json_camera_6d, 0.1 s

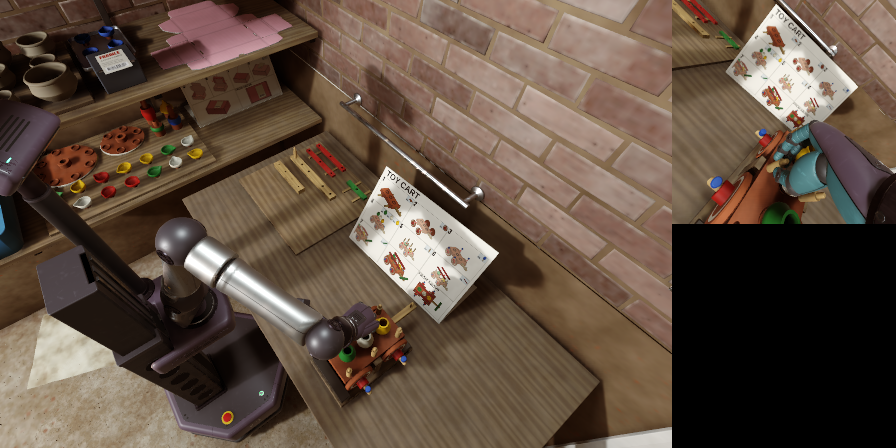R 51 266 915, 3 56 83, 69 -61 39, 5, tips 15 36 124, 24 57 125, 6 55 125, -10 42 56, -22 41 51. Base. Camera 1865, -1 -59 -81
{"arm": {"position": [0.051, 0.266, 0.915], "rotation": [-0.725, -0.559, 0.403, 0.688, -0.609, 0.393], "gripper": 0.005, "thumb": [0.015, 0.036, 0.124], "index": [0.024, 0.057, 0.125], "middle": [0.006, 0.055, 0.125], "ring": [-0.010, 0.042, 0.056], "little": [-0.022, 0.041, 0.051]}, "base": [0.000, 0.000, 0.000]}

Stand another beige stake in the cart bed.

{"arm": {"position": [0.051, 0.266, 0.915], "rotation": [-0.725, -0.559, 0.403, 0.688, -0.609, 0.394], "gripper": 0.007, "thumb": [0.015, 0.033, 0.124], "index": [0.024, 0.060, 0.125], "middle": [0.006, 0.057, 0.125], "ring": [-0.010, 0.042, 0.056], "little": [-0.021, 0.041, 0.052]}, "base": [0.000, 0.000, 0.000]}
